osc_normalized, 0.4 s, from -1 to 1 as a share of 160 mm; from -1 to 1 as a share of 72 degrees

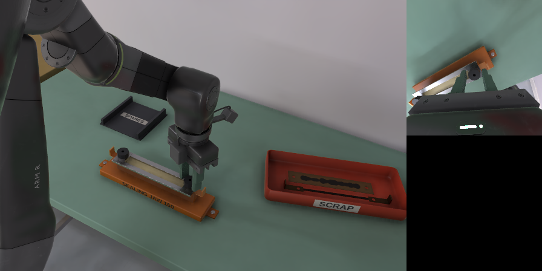R 230 -387 81, 0 0 -100, -99 -16 0, 35. Camera -251 -117 666, 66 -40 -64, -48 -88 6

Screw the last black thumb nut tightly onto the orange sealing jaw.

[-0.004, 0.001, -0.002, 0.000, 0.000, 0.000, 0.71]
